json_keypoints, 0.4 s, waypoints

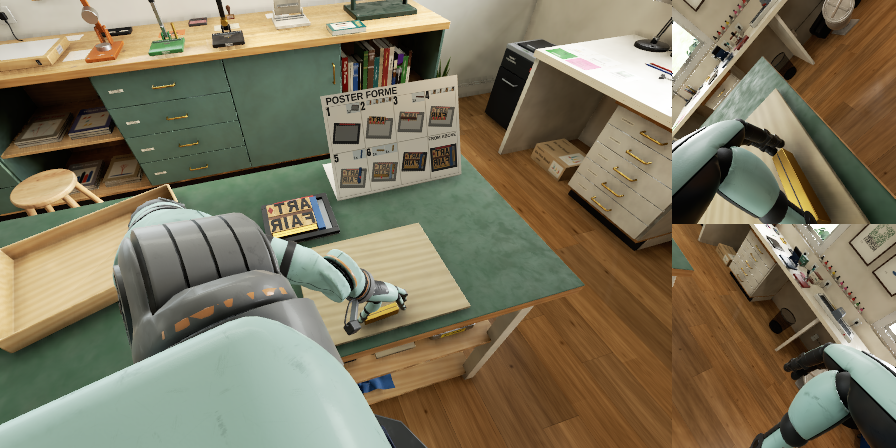R 413 -224 1061, 0 0 -100, 100 0 0, 81, tips 13 -10 103, 18 89 104, 3 90 105. L 278 325 830, 0 0 -100, -99 15 0, 81, tips 12 10 103, 18 -89 104, 4 -89 106. Base. Head 61 46. Camera 49 71 1475, 30 61 -73, 88 -48 -3
{"right": {"points": [413.4, -224.2, 1181.4, 362.9, -224.3, 1061.5, 463.5, -224.3, 1061.3], "thumb": [12.6, -10.3, 103.3], "index": [17.8, 89.0, 104.3], "middle": [3.4, 89.6, 105.3]}, "left": {"points": [278.2, 324.7, 950.1, 228.2, 332.4, 830.2, 327.7, 317.2, 830.0], "thumb": [12.4, 10.1, 103.3], "index": [18.1, -88.7, 104.4], "middle": [3.7, -89.1, 105.6]}, "base": [0.0, 0.0, 0.000], "head": [1.070, 0.806]}

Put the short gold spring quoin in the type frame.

{"right": {"points": [413.3, -224.3, 1181.4, 362.8, -224.2, 1061.4, 463.4, -224.2, 1061.3]}, "left": {"points": [278.5, 324.3, 949.5, 236.5, 330.7, 829.6, 319.9, 318.0, 829.4], "thumb": [12.4, 5.2, 104.7], "index": [18.1, -83.7, 105.4], "middle": [3.7, -85.1, 105.6]}}
